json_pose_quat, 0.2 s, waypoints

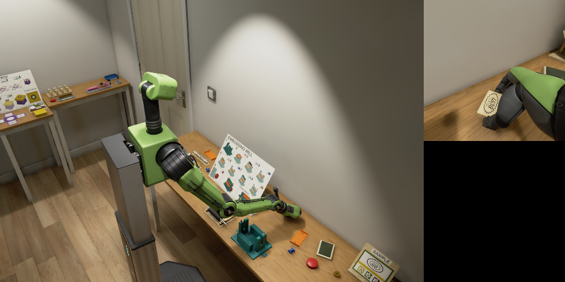R 675 -241 25, 35 36 -86, 71 -71 -2, 36, tips 15 10 124, 14 77 125, 6 45 63, -10 43 56. Base. Camera -335 -1155 1390, 41 72 -56, 86 -51 -2
{"arm": {"position": [0.675, -0.241, 0.025], "rotation": [0.107, -0.893, -0.367, -0.237], "gripper": 0.036, "thumb": [0.015, 0.010, 0.124], "index": [0.014, 0.077, 0.125], "middle": [0.006, 0.045, 0.063], "ring": [-0.010, 0.043, 0.056]}, "base": [0.000, 0.000, 0.000]}

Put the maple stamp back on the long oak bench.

{"arm": {"position": [0.675, -0.242, 0.025], "gripper": 0.022, "thumb": [0.015, 0.012, 0.124], "index": [0.015, 0.075, 0.125]}, "base": [0.000, 0.000, -0.001]}
